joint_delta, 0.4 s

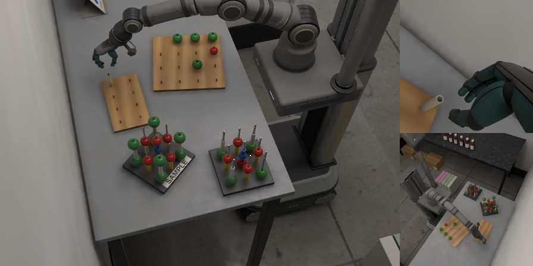R joints 12 59 1 48 0 36 -2, 703 -118 107, 0 0 -100, 98 -17 0, 22, tips 13 22 104, 18 57 105, 3 57 105. Torso joints 575. Base. Camera 718 1083 1484, -15 -52 -84, -96 27 1

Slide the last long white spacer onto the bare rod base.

R475520488513494467526496t500503500i500498500m500499500 B500500500
